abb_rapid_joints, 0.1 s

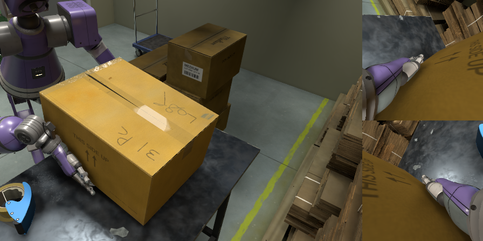R joints 66 20 -34 99 -137 68 -70, 604 16 86, 16 93 -34, 67 -35 -65, 4, tips 55 104 74, 26 141 101, 3 104 125, -12 81 122. L joints 31 30 3 129 28 -75 125, 533 236 89, 70 -64 -31, -34 -68 64, 10, tips 55 -104 74, 27 -144 97, 4 -113 124, -12 -86 122. Torso joints 370. Camera 1270 -192 788, -62 50 -61, 59 81 7
T_ROB_R: MoveAbsJ [66.3,20.4,-33.8,99.1,-137.2,67.8,-69.9], vmax, fine, tool0;
T_ROB_R: g_MoveTo 3.8;
T_ROB_R: Set_thumb [55.5,103.8,74.2];
T_ROB_R: Set_index [26.3,140.7,100.6];
T_ROB_R: Set_middle [3.4,104.5,124.7];
T_ROB_R: Set_ring [-12.5,81.1,121.7];
T_ROB_L: MoveAbsJ [30.9,29.6,3.5,128.9,27.5,-74.9,125.0], vmax, fine, tool0;
T_ROB_L: g_MoveTo 9.7;
T_ROB_L: Set_thumb [55.4,-103.6,74.1];
T_ROB_L: Set_index [26.6,-144.0,96.6];
T_ROB_L: Set_middle [4.2,-112.6,124.0];
T_ROB_L: Set_ring [-12.5,-86.2,121.7];
Set_torso [370.3];

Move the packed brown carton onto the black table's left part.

T_ROB_R: MoveAbsJ [66.3,18.9,-36.2,104.1,-146.0,70.2,-64.1], vmax, fine, tool0;
T_ROB_R: g_MoveTo 0.0;
T_ROB_R: Set_index [27.2,143.9,96.3];
T_ROB_R: Set_middle [11.4,86.5,125.7];
T_ROB_R: Set_ring [-9.1,76.5,121.3];
T_ROB_L: MoveAbsJ [33.0,28.3,-1.1,132.3,18.2,-79.7,127.8], vmax, fine, tool0;
T_ROB_L: g_MoveTo 0.0;
T_ROB_L: Set_thumb [55.9,-103.6,74.4];
T_ROB_L: Set_index [26.8,-144.2,96.4];
T_ROB_L: Set_middle [13.2,-96.6,127.0];
T_ROB_L: Set_ring [-6.5,-75.2,119.8];
Set_torso [371.3];
